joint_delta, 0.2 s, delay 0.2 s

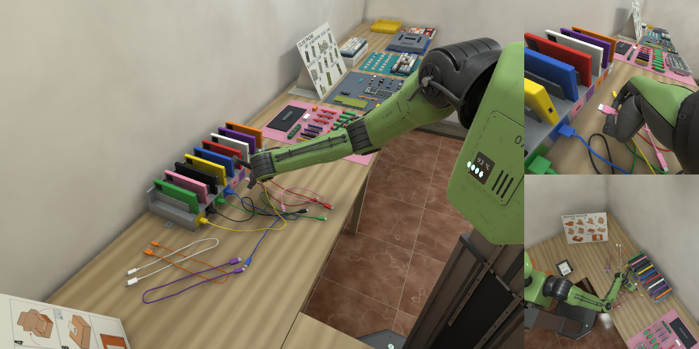R joints -5 41 80 -84 136, 348 -582 47, 29 -23 -93, -61 -79 0, 3, tips 19 33 106, 18 59 108, 7 45 62, -10 44 55. Torso joints 818. Base. Camera 517 272 789, -18 -76 -63, -97 25 -2

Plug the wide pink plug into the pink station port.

R558460435443534497t501509496i501492496m500500500r500500500 B500500500
